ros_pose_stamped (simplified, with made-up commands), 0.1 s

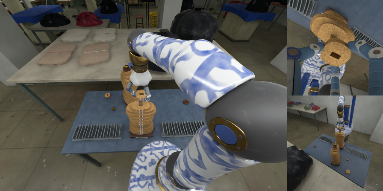R 375 109 409, 0 -1 -100, -8 -100 1, 54, tips 0 -33 146, 31 18 146, -31 18 146. Base. Head -7 49. Camera 16 141 808, 66 -8 -75, -12 -99 0
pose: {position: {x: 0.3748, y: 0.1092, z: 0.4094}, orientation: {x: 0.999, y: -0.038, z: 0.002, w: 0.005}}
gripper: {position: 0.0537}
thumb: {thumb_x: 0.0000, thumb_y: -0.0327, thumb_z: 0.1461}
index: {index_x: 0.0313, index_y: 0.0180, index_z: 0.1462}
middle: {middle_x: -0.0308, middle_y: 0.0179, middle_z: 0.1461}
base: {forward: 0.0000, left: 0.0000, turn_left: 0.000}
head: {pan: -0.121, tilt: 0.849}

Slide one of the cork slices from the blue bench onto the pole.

pose: {position: {x: 0.3730, y: 0.1106, z: 0.4042}, orientation: {x: 0.999, y: -0.040, z: 0.000, w: 0.001}}
gripper: {position: 0.0389}
thumb: {thumb_x: 0.0000, thumb_y: -0.0138, thumb_z: 0.1396}
index: {index_x: 0.0064, index_y: 0.0047, index_z: 0.1361}
middle: {middle_x: -0.0068, middle_y: 0.0040, middle_z: 0.1362}
head: {pan: -0.119, tilt: 0.850}
